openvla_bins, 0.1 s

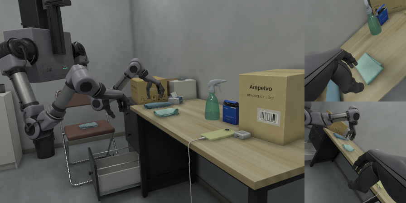R -152 47 1005, 26 87 42, 58 -48 65, 36, tips 15 22 124, 23 72 125, 5 72 125, -13 73 122, -34 73 109. L 18 -32 1407, 6 98 19, -97 10 -20, 56, tips 14 -11 124, 24 -82 125, 5 -82 125, -14 -82 121, -35 -82 110. Base. Camera 1108, -6 -98 -19

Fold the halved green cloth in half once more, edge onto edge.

128 128 128 128 128 128 95 128 128 128 128 128 128 128 128 128 128 128 128 128 128 128 132 129 128 128 126 128 143 129 127 128 128 129 128 128 129 128 128 129 128 128 128 128 128 128 128
